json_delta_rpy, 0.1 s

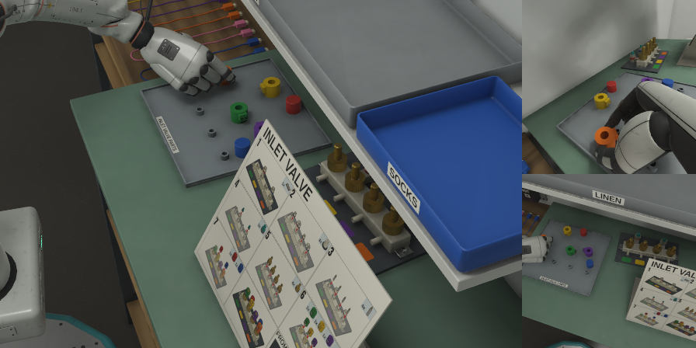R 625 400 31, 58 30 -75, 49 -87 3, 14, tips 22 41 176, 22 93 177, 9 61 94, -14 58 84, -30 58 76. Base. Camera 407 -1131 1130, 14 72 -68, 98 -22 -3

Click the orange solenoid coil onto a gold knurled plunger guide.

{"arm": {"position": {"x": 0.3, "y": 0.3, "z": 1.9}, "grip": 0.00}}
